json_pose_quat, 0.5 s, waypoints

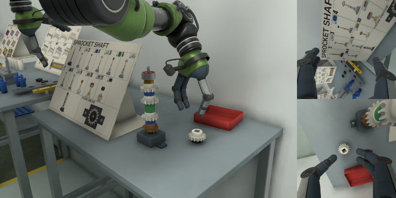R 410 -269 107, 2 1 -100, 43 90 2, 47, tips 0 -32 145, 12 31 146, -12 32 147. L 403 220 263, 69 0 -72, -72 0 -69, 126, tips 0 75 145, 12 -74 147, -12 -74 147. Base. Camera -205 -493 350, 82 48 -32, 49 -87 -4
{"right": {"position": [0.410, -0.269, 0.107], "rotation": [0.010, 0.223, 0.975, 0.009], "gripper": 0.047, "thumb": [0.000, -0.032, 0.145], "index": [0.012, 0.031, 0.146], "middle": [-0.012, 0.032, 0.147]}, "left": {"position": [0.403, 0.220, 0.263], "rotation": [0.263, -0.656, 0.656, -0.265], "gripper": 0.126, "thumb": [0.000, 0.075, 0.145], "index": [0.012, -0.074, 0.147], "middle": [-0.012, -0.074, 0.147]}, "base": [0.000, 0.000, 0.000]}

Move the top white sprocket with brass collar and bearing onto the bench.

{"right": {"position": [0.380, -0.197, 0.253], "rotation": [0.004, -0.106, 0.994, 0.002], "thumb": [0.000, -0.033, 0.145], "index": [0.012, 0.032, 0.146]}}
